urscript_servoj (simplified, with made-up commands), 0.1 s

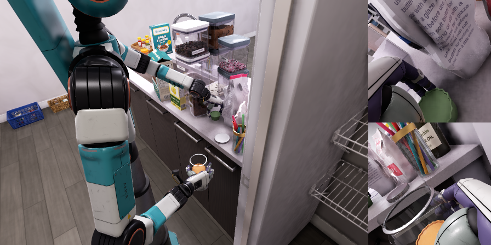R joints -14 24 -47 85 -138 -21 -131, 289 21 901, 27 91 -30, 96 -28 0, 79, tips 14 3 123, 20 101 120, 3 93 123, -13 95 120, -28 92 103. L joints 35 53 -67 89 22 -44 57, 513 316 946, 0 9 -100, -100 -3 0, 54, tips 15 -11 122, 24 -80 123, 6 -80 123, -8 -29 69, -17 -30 60. Torso joints 660. Camera 72 -610 1650, 21 78 -59, 94 -32 -9
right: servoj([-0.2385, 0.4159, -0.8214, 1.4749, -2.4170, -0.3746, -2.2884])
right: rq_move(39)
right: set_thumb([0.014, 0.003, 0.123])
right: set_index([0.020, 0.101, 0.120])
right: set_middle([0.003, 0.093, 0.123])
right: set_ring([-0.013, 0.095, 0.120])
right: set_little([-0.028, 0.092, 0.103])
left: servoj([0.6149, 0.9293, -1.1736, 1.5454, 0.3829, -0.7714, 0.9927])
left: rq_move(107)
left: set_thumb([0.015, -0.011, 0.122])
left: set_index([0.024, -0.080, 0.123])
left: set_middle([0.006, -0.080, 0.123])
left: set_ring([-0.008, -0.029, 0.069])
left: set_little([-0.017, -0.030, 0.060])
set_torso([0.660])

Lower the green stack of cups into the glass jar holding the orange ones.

right: servoj([-0.2402, 0.4162, -0.8173, 1.4781, -2.4156, -0.3725, -2.2908])
right: rq_move(80)
right: set_thumb([0.017, 0.049, 0.112])
right: set_index([0.021, 0.086, 0.123])
right: set_middle([0.003, 0.077, 0.122])
right: set_ring([-0.012, 0.087, 0.121])
left: servoj([0.6146, 0.9284, -1.1734, 1.5466, 0.3816, -0.7714, 0.9924])
left: rq_move(148)
left: set_thumb([0.015, -0.018, 0.121])
left: set_index([0.024, -0.073, 0.123])
left: set_middle([0.006, -0.075, 0.122])
left: set_ring([-0.008, -0.029, 0.066])
left: set_little([-0.016, -0.031, 0.060])
